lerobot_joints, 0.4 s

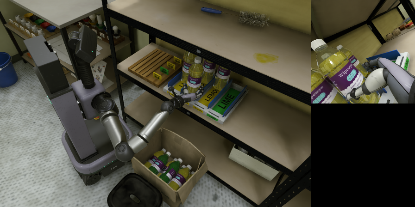R joints 101 107 97 121 56 21 -52, 493 -358 714, 78 63 0, 63 -78 0, 80, tips 12 -7 104, 18 85 106, 4 86 106, -11 86 102. Torso joints 250. Base. Camera -167 -947 1521, 39 55 -74, 82 -58 0
{"j1.pos": 100.9, "j2.pos": 106.6, "j3.pos": 96.6, "j4.pos": 120.7, "j5.pos": 55.9, "j6.pos": 20.6, "j7.pos": -51.8, "grip.pos": 99, "thumb_x.pos": 12.3, "thumb_y.pos": -6.8, "thumb_z.pos": 104.3, "index_x.pos": 18.0, "index_y.pos": 85.4, "index_z.pos": 105.5, "middle_x.pos": 3.5, "middle_y.pos": 85.9, "middle_z.pos": 105.7, "ring_x.pos": -10.9, "ring_y.pos": 86.0, "ring_z.pos": 102.2, "t1.pos": 250.2, "forward.pos": 0.0, "left.pos": 0.0, "turn_left.pos": 0.0}

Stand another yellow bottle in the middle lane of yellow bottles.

{"j1.pos": 102.9, "j2.pos": 102.6, "j3.pos": 94.1, "j4.pos": 119.9, "j5.pos": 49.3, "j6.pos": 22.0, "j7.pos": -45.6, "grip.pos": 100, "thumb_x.pos": 12.3, "thumb_y.pos": -10.8, "thumb_z.pos": 103.3, "index_x.pos": 18.0, "index_y.pos": 89.4, "index_z.pos": 104.5, "middle_x.pos": 3.5, "middle_y.pos": 89.9, "middle_z.pos": 105.7, "ring_x.pos": -10.9, "ring_y.pos": 90.0, "ring_z.pos": 102.2, "t1.pos": 250.2, "forward.pos": 0.0, "left.pos": 0.0, "turn_left.pos": 0.0}
